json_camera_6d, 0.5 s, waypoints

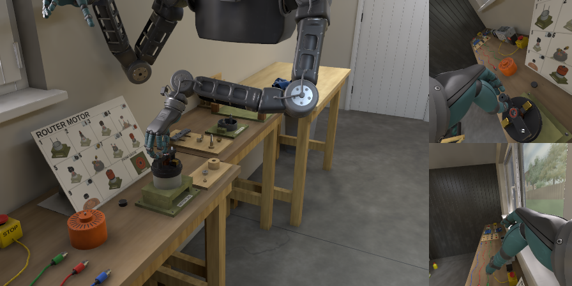R -404 -358 1134, 23 87 -44, -74 -14 -65, 96, tips 15 -12 123, 21 106 124, 4 106 125, -13 107 122. L -170 28 1237, -1 91 41, 60 -32 74, 26, tips 15 -26 124, 23 -68 125, 7 -67 125, -10 -41 66. Base. Camera 1548, -1 -92 -40
{"right": {"position": [-0.404, -0.358, 1.134], "rotation": [0.628, -0.478, -0.614, -0.744, -0.140, -0.653], "gripper": 0.096, "thumb": [0.015, -0.012, 0.123], "index": [0.021, 0.106, 0.124], "middle": [0.004, 0.106, 0.125], "ring": [-0.013, 0.107, 0.122]}, "left": {"position": [-0.170, 0.028, 1.237], "rotation": [-0.802, -0.248, 0.543, 0.597, -0.322, 0.735], "gripper": 0.026, "thumb": [0.015, -0.026, 0.124], "index": [0.023, -0.068, 0.125], "middle": [0.007, -0.067, 0.125], "ring": [-0.010, -0.041, 0.066]}, "base": [0.000, 0.000, 0.000]}

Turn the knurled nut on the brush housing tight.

{"right": {"position": [-0.404, -0.358, 1.134], "rotation": [0.628, -0.479, -0.613, -0.744, -0.140, -0.653], "gripper": 0.096, "thumb": [0.015, -0.012, 0.123], "index": [0.021, 0.106, 0.124], "middle": [0.004, 0.106, 0.125], "ring": [-0.013, 0.107, 0.122]}, "left": {"position": [-0.170, 0.028, 1.237], "rotation": [-0.999, 0.010, -0.035, -0.036, -0.401, 0.915], "gripper": 0.026, "thumb": [0.015, -0.027, 0.124], "index": [0.023, -0.068, 0.125], "middle": [0.007, -0.067, 0.125], "ring": [-0.010, -0.041, 0.066]}, "base": [0.000, 0.000, 0.000]}
